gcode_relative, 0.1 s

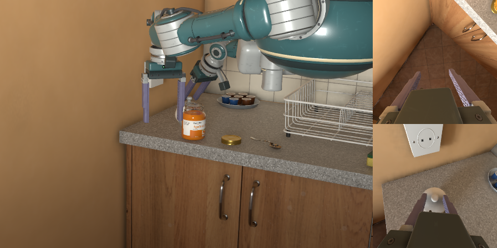R 507 -448 94, 56 -29 -77, -46 -89 0, 42. L 377 -25 147, 0 0 -100, -72 -69 0, 74. Camera -271 1190 526, 42 -87 -28, -90 -44 3

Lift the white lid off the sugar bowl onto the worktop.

T1 G91 G1 X0.0 Y0.0 Z0.0 A0.0 B0.0 C0.0 S16.0
